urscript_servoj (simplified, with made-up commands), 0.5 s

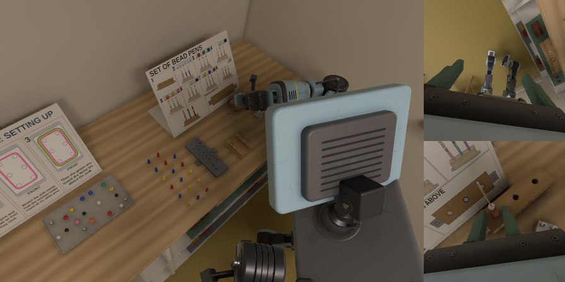R joints 140 111 -112 133 -144 92 -87, 337 -620 849, 23 -67 -71, -94 -33 0, 28. L joints 151 38 -78 124 125 -100 92, 340 135 1044, 0 0 -100, 0 -100 0, 110. Torso joints 310. Base. Camera 455 220 1741, -1 -55 -83, -99 -10 8
right: servoj([2.4389, 1.9347, -1.9566, 2.3128, -2.5065, 1.6025, -1.5134])
right: rq_move(189)
left: servoj([2.6394, 0.6681, -1.3582, 2.1678, 2.1867, -1.7526, 1.6007])
left: rq_move(0)
set_torso([0.310])
set_base([0.000, 0.000, 0.0000])

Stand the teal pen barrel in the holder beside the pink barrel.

right: servoj([2.4599, 1.9261, -1.8972, 2.3686, -2.4251, 1.7030, -1.4679])
left: servoj([2.6388, 0.6671, -1.3588, 2.1668, 2.1861, -1.7527, 1.6005])
